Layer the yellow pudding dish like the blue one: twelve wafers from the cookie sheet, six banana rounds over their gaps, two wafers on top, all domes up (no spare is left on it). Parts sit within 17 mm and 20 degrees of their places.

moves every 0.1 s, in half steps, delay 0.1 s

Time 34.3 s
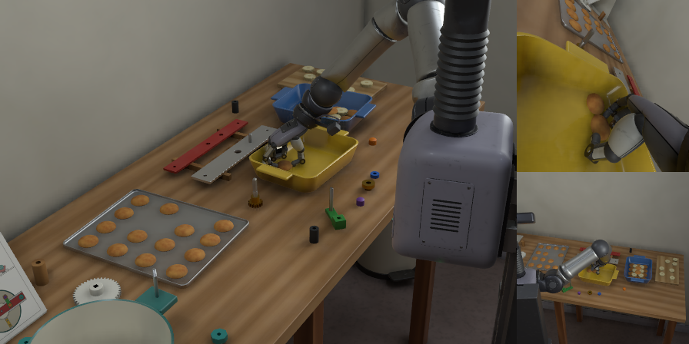C530 R510707614500600500401500485019t513517591i514560592m506537557r492535551e577608596

R500486498t500496500i500504500
R500474498
R500456498t500499500m500500502r500500502
R498438498i500501500m500500504r500499503
R491420493r500499503
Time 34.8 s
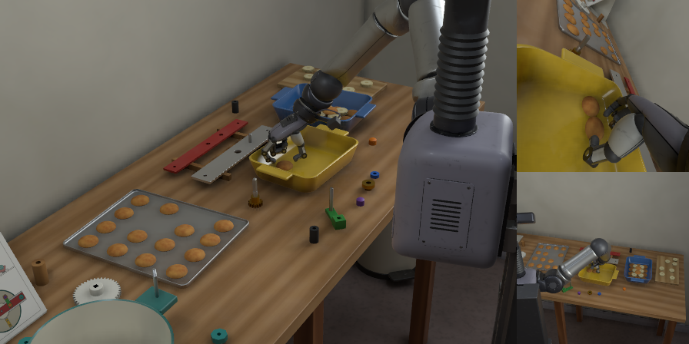C530 R510702614500600500401500485024t513513591i514564592m506536558r492535552e577606594

R478408485m500500503r500499503
R452416466500504500500r500500502
R423432449500508500500
R401456432500512500500
R388476425500516500500
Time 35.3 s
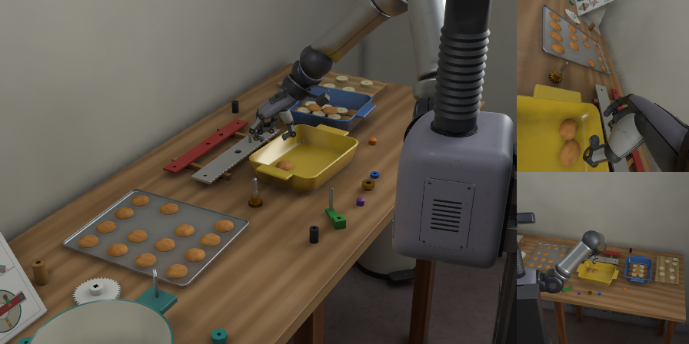C530 R502687609500600500401500487024t513513591i514564592m506536562r492534555e574595586

R384488420500518500500
R382496420500518500500m500500501
R382498420500518500500
R382500420500518500500
R383500418500518502500
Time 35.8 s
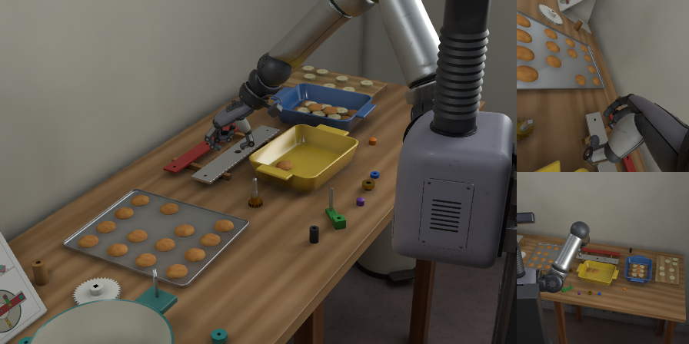C530 R479685594501600501400501500024t513513591i514564592m506536563r492534555e555591577

R382502420500518502500e393510415
R388508423500516502500
R398516428500516502500
R413528438500512502500
R429538450500510502500
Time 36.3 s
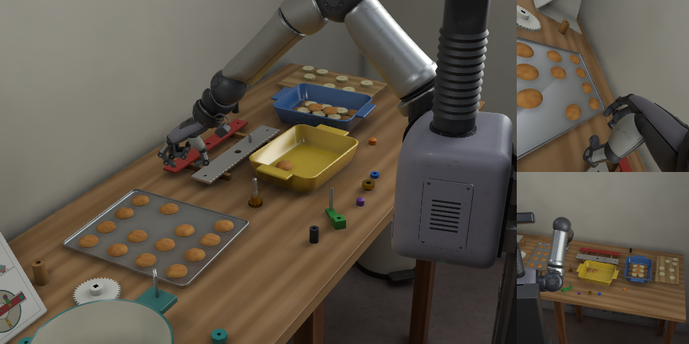C530 R457686579500600501401500512024t513513591i514564592m506536563r492534555e534593560

R452546464
R470546476
R483538486
R493528493
R498518498500500500500
